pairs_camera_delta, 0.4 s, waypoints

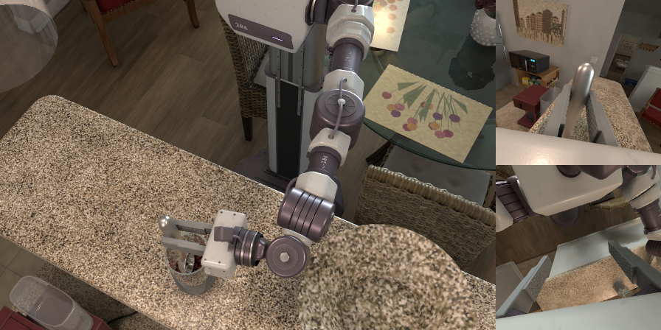R -85 -444 1089, 24 53 81, 84 31 -45, 104. L -148 122 971, -96 -15 23, 26 -80 55, 26. Camera 1058, -5 -52 -85

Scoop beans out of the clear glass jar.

R: position x=+0 y=+0 z=+0 rotation rx=+0.0 ry=+0.1 rz=+0.0 | L: position x=+1 y=+10 z=+6 rotation rx=+1.9 ry=-0.8 rz=-0.6 grip=-26
